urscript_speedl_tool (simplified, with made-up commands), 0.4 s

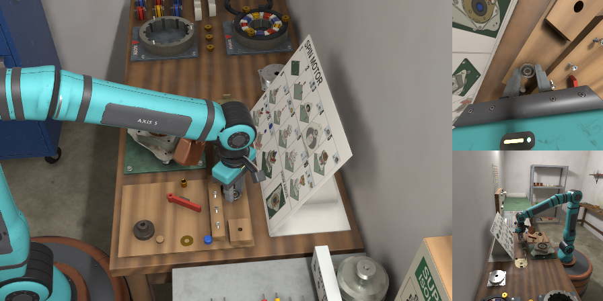R 6 976 787, 0 100 0, -62 0 -79, 30. Camera 1801, -1 73 69, 100 1 0

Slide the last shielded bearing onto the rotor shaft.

speedl(in_tool([-0.023, -0.004, -0.115, -0.01, -0.02, 0.01]), a=5)
rq_move(203)
